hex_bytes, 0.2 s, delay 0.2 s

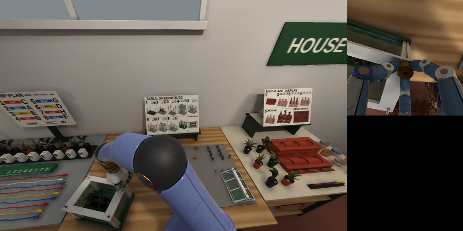R -255 624 276, 0 100 0, 94 0 -35, 21, tips 0 -18 146, 16 9 147, -16 9 146. Base. Camera 805, 0 58 81, 100 0 0

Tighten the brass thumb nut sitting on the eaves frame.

8068078067FA80153CD2A8007E880380E8168077DE804804800800800
